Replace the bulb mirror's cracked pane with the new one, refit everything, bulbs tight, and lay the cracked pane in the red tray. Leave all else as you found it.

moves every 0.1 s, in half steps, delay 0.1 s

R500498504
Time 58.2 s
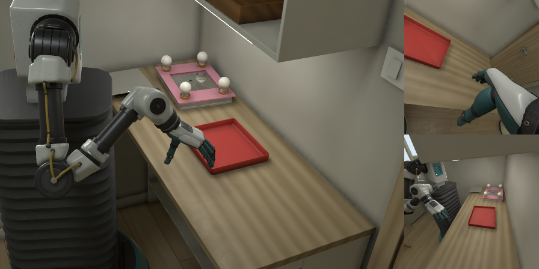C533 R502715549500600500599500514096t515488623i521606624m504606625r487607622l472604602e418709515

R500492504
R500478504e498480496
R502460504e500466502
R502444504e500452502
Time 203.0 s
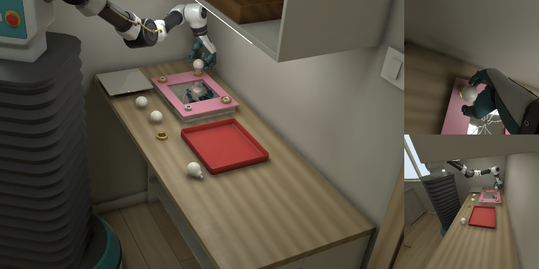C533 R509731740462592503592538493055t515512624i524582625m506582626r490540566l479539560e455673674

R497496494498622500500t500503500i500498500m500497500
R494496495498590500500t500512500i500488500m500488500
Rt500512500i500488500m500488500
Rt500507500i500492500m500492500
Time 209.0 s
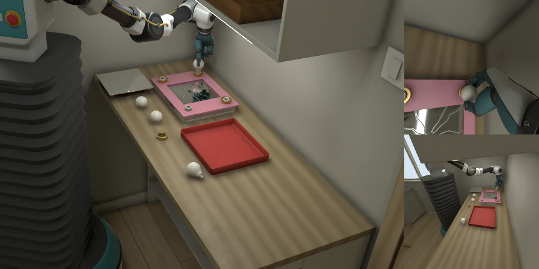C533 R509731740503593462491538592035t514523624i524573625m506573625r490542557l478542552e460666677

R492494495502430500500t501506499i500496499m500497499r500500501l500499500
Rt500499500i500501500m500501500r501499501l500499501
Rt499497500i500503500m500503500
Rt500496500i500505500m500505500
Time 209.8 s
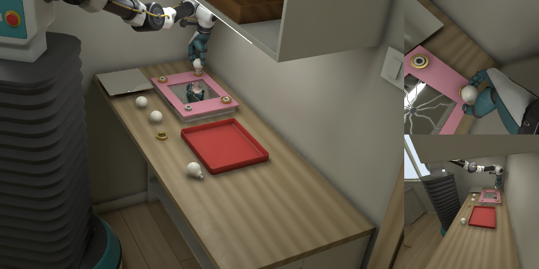C533 R509731740518593467456537582055t514512624i524582626m506582625r490540561l478541554e461662680

R500496498500546500500r500500502l500500502
R502496496500584500500r500500502l500500502
R502496496500608500500r500500502
R502496496500614498500r500500502
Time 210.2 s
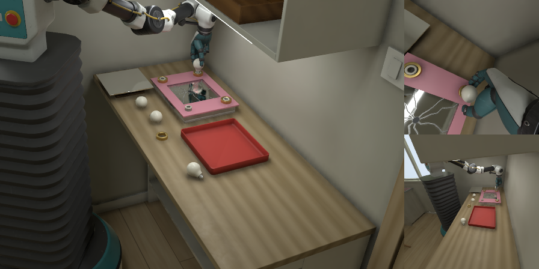C533 R509731740505593463487537592054t514512624i524582625m506582625r490540564l478540558e461668675

R500496498500618500500
R500496496500616500500l501500501
R502496496500618500500
R501496494500620498500l500499501
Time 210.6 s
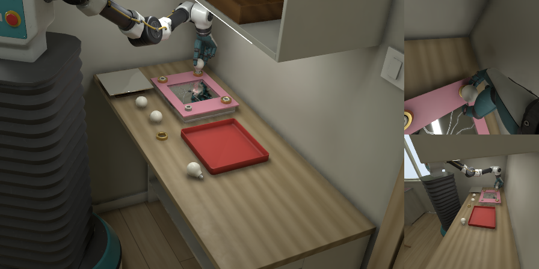C533 R509731740477593470555538574054t514512624i524582625m506582625r490540566l479540559e458673671

R499496494500622500500
R499496494500622500500
R499496492500620500500
R497496494500624500500
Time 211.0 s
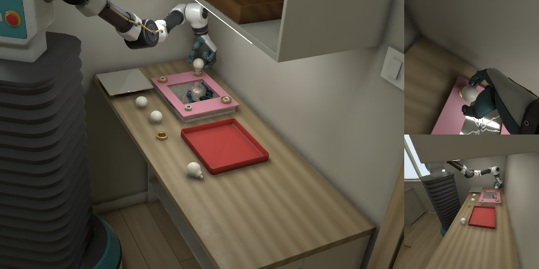C533 R509731740463593495592538512054t514512624i524582625m506582625r490540566l478539560e455674673

R497496492500622500500
R497494494500620500500t501503500i500498500m500498500
R495496493498590498500t501512500i500488500m500488500
hold
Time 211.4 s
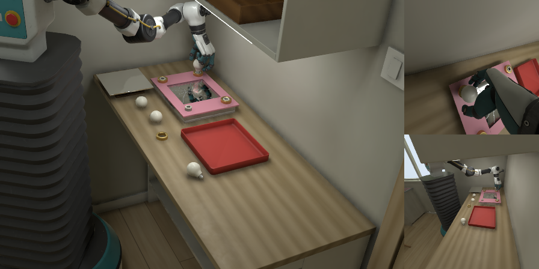C533 R509731740470592524572538442052t515514624i524581626m506581625r490540566l478539560e454670679

Rt500504500i500495500m500495500
R498494498502498500500t500504499i499499499m500499499r500501499l501500499
R498494500502466500500t501515496i498495498m500495497r500500497l501500497
R500494502500422500500t502523494i498489497m500490496
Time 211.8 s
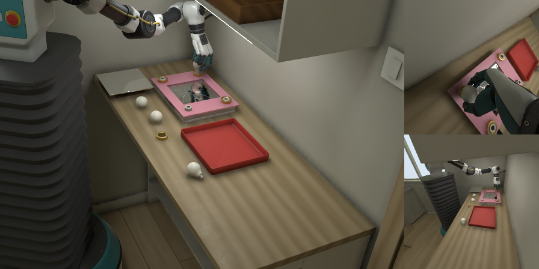C533 R509731740473593526567538436038t515521624i524574625m506575626r490540565l479539559e453670679

R500494504500388500500r500500497
R500494504500376500500t501522494i499486497m500487496r500500497l501501497
R500494504500376500500
R498494504500376500500r500500497
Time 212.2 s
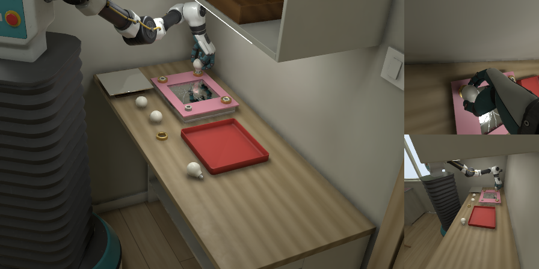C533 R509731740462593502592538496035t516523624i524574625m506574625r490540562l479539556e455674674

R496494504500378500500r500500497l500500498
R494494503502380500500
R492494503502380500500r500501497l500500498
R492494501502384498500
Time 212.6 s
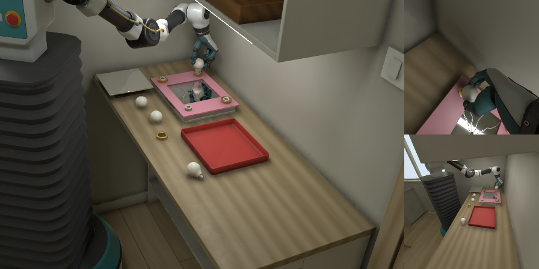C533 R509731740472592474567538564035t516523624i524573625m506574625r490540559l479540553e459673672

R492494499500384498500
R490494499500386500500t501522494r499501499l500501499
R490494497500386500500
R492494497502386500500
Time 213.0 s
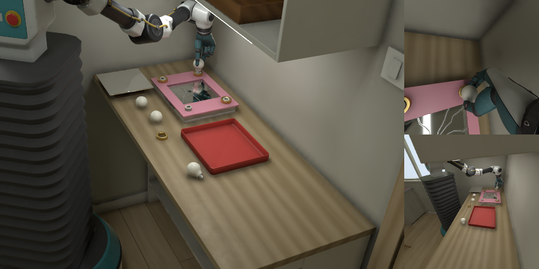C533 R509731740498592462504538592035t515523624i524573625m506573625r490541557l479540552e460668676

R492494495502396500500i499488498m500488497r500502499l500501499
R494490495502432500500
R496488496500472500500
R498488496
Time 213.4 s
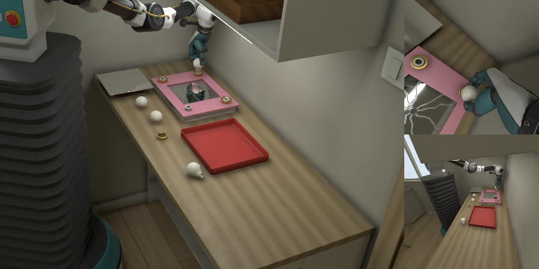C533 R509730740519593468453537580035t515523624i525573625m506573625r490543556l478541551e461662680

hold
R496494496
hold
hold
R496488498
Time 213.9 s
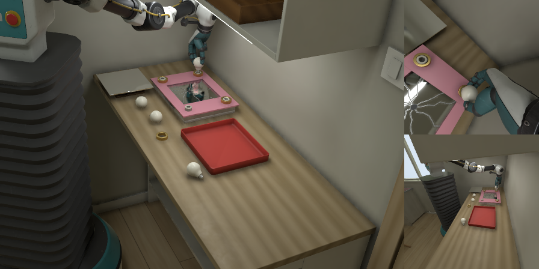C533 R509730740519593468453537580035t515523624i525573625m506573625r490543556l478542551e461662681

R496480496
R491468485500496500500t503523493
R483458468498490504500
R469456445497480506500
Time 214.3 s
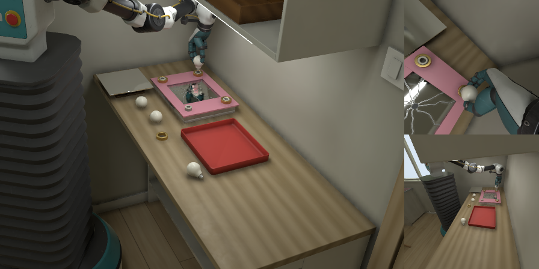C533 R509726739520593468451538579035t515523624i525573625m506573625r490543556l478542551e462666675

R457464422495474510500
R448474405493468511500
R447476399491464511500
R447480395489460511500
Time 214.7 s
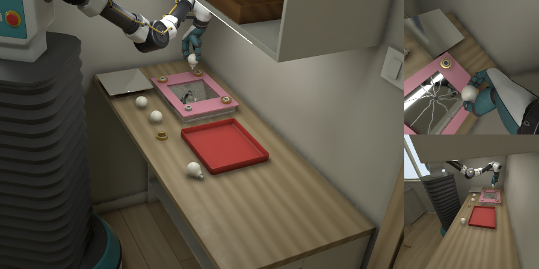C533 R501720724520593469436537568035t515523624i525573625m506573625r490543556l478542551e468675656

R451486393489458513500
R462496392487454513500
R472504389483450513500
R480512386481446512500
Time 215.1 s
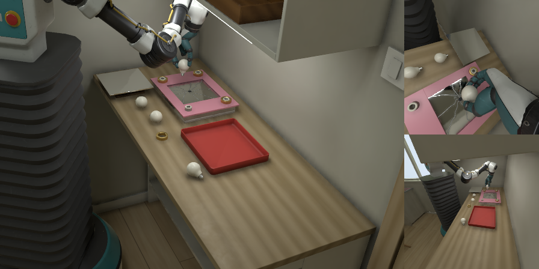C533 R493718704524592468417536543035t515523624i525573625m506573625r490543556l478542551e475673637

R486518384479444510500
R490522385479442508500
R490524385477442506500
R490524385478442504500
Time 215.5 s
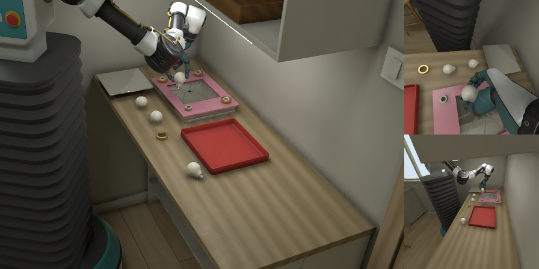C533 R491722681531589466406535504035t515523624i525573625m506573625r490543556l478542551e480669622

R490524385478442500500
R490524385478442498500
R490524385478442496500
R490524385478442494500
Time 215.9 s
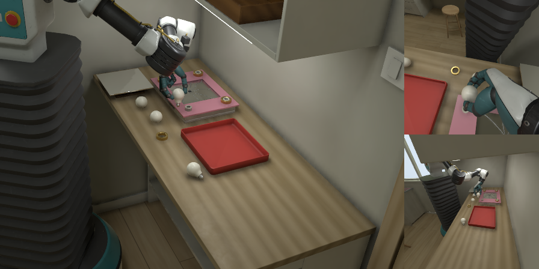C533 R491728659545584469413533463035t515523624i525573625m506573625r490543556l478542551e481664608

R490524387479442492500
R488524384481442488500
R489524382481442486500
R490526389485444485500
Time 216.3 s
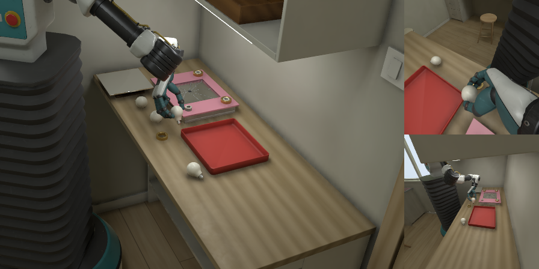C533 R490733637560577479437530429035t515523624i525573625m506573625r490543556l478542551e474663592

R489530395487448485500
R491534417489458487500
R495542447493474491500
R494546479497486494500t502513497i499493498m500494498
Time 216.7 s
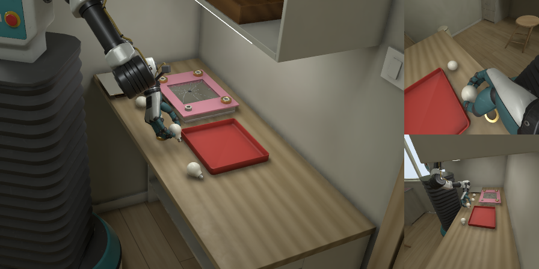C533 R489739618571570495465528410035t515523624i525573625m506573625r490543556l478542551e453669574

R492540501t500501500i500499500m500499500
R487530509t500499500i500501500m500501500
R487522511i500501500m500501500
R489516507t500499500i500502500m500502500
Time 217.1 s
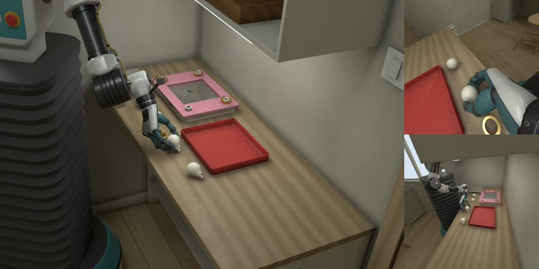C533 R488746617572569497469528409038t515521624i525574625m506574625r490543556l478542551e443677575

Rt500497500i500504500m500504500
R496498502t500487500i500511500m500512500r500499502l500499502
Ri499510500r500499504l500499503
R498494502t500491500m500506500r500497505l501498506
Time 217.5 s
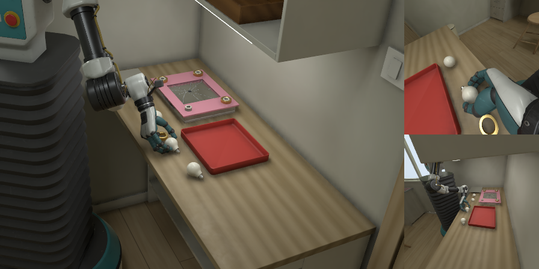C533 R487748618573569497469528409053t515514624i525581625m506582625r490542557l478541552e441678576

Rr500499506l500500504
Rl500500502
Rr500501503l500500502
Rr500500502
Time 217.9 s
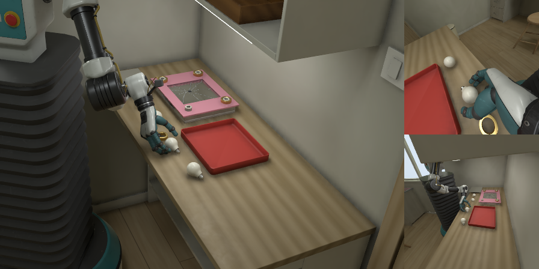C533 R487748618572569497469528409062t515508624i524585625m506585625r490541563l478540556e441678575

Rr500500502
Rl501500502
R498498504r500499501
R499498506
R499500506l500499501
R499498506
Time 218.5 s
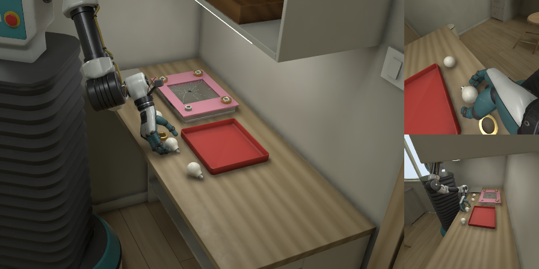C533 R487748618572569497469528409062t515508624i524585625m506585625r490540566l479540559e441678576

hold
hold
hold
R493466493
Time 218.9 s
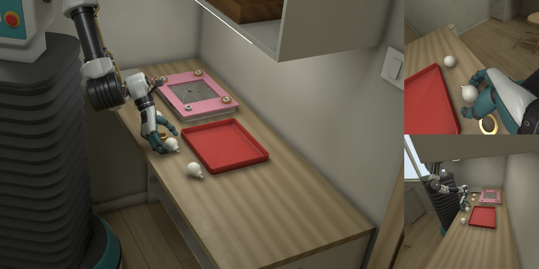C533 R487748619572569497469528409062t515508624i524585625m506585625r490540566l478539560e441678576

R489434489
R488422501506504497500
R490436525515512493500
R494458566529522489500
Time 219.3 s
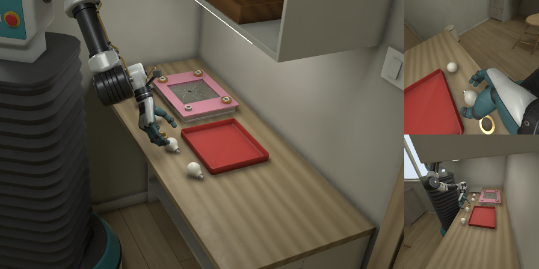C533 R485736619574568498467533412062t515508624i524585625m506585625r490540566l478539560e450669572

R499474598540530484500t500501500
R503482621548538480500
R503482623550542480500
R505478621550544484500
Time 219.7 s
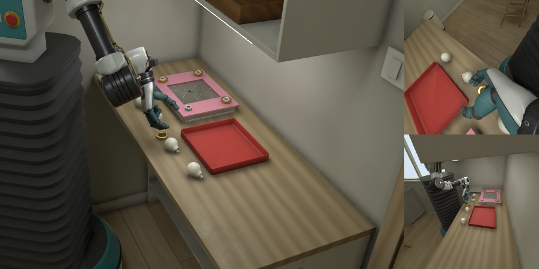C533 R486731639581559498454560435062t515508624i524585625m506585625r490540566l478539560e452678583

R505474621551546487500i500499500
R505474621549546488500
R505474619547548490500
R505474619547550494500
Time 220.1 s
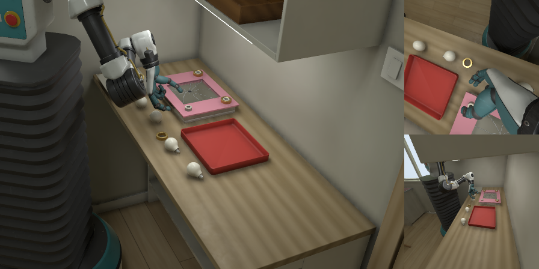C533 R487727662583555491445580475061t515508624i524585625m506585625r490540566l478539560e452687599

R509472619547552496500t500501500m500499500
R511474620544554502500
R515476624543558508500t500502500i500499500
R517480622541560514500t500501500
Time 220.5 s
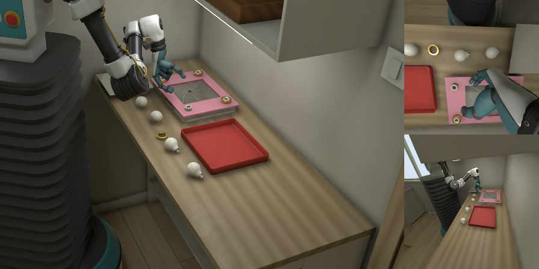C533 R489722684577560478443580520060t515509624i524584625m506585625r490540566l478539560e455691619

R521486622539560518500t500502500
R527494621536564523500t500500501m500499500
R532504617533564531500t500501500i500499500
R542516612532564541500
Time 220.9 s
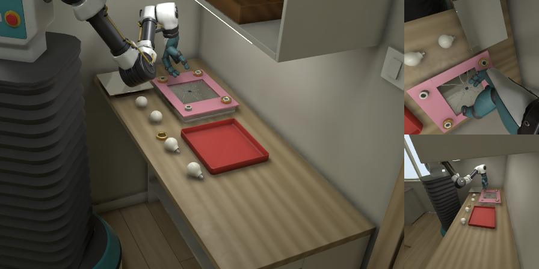C533 R493722707554577465450562560059t515510625i524584625m506584625r490540566l478539560e459688639

R549528605534560549500
R556538591536550551500t500505500i500497500m500497500l500500499
R559540582540540550500t500501500i500499500m500498500l501500500
R557530579549526539500
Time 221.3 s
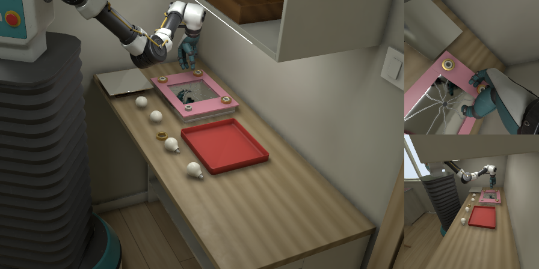C533 R501729727512595472460530587053t515513624i524581625m506582625r490540566l479539559e466678653

R555520583558514525500
R537510562545504510500
R518502528524500500500
hold
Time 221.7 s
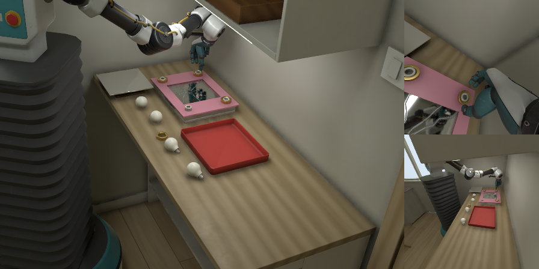C533 R509732741499600499464501593054t515512624i524582625m506582625r490540566l479539560e469672660

hold
hold
hold
hold
R496498496500500500500
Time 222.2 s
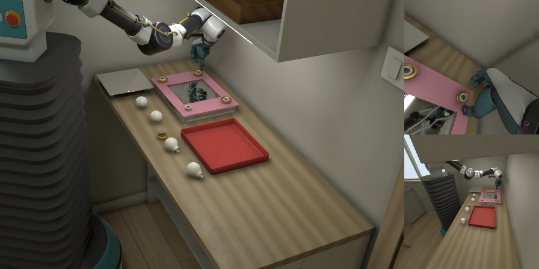C533 R509733740500600500464500593055t515512624i524582625m506582625r490540566l479539560e469672659

hold
hold
hold
R498512496
R498530496
